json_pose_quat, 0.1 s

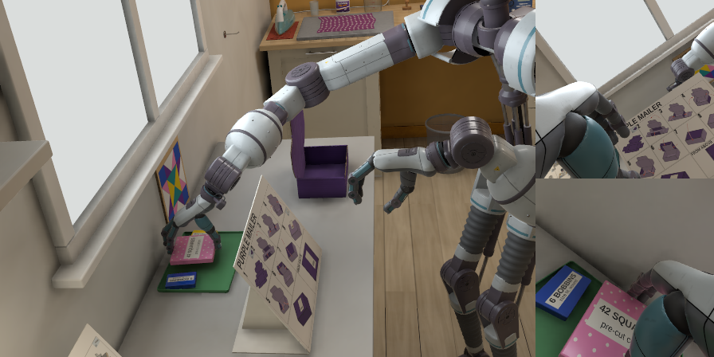R 925 -213 870, 1 0 -100, 91 -41 0, 119, tips 21 -11 151, 29 131 151, 6 133 150. L 599 296 1188, 35 -24 -91, -74 53 -42, 50, tips 21 -23 153, 30 -93 154, 6 -93 154. Base. Camera 1200 1368 1941, -28 -83 -48, -92 37 -11
{"right": {"position": [0.925, -0.213, 0.870], "rotation": [0.000, -0.840, -0.543, -0.004], "gripper": 0.119, "thumb": [0.021, -0.011, 0.151], "index": [0.029, 0.131, 0.151], "middle": [0.006, 0.133, 0.150]}, "left": {"position": [0.599, 0.296, 1.188], "rotation": [0.101, -0.447, 0.868, -0.192], "gripper": 0.050, "thumb": [0.021, -0.023, 0.153], "index": [0.030, -0.093, 0.154], "middle": [0.006, -0.093, 0.154]}, "base": [0.000, 0.000, 0.000]}

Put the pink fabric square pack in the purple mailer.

{"right": {"position": [0.924, -0.213, 0.883], "rotation": [0.004, -0.840, -0.543, -0.002], "gripper": 0.107, "thumb": [0.021, 0.001, 0.153], "index": [0.029, 0.121, 0.154], "middle": [0.006, 0.130, 0.151]}, "left": {"position": [0.599, 0.296, 1.187], "rotation": [0.100, -0.447, 0.868, -0.191], "thumb": [0.021, -0.023, 0.154]}}
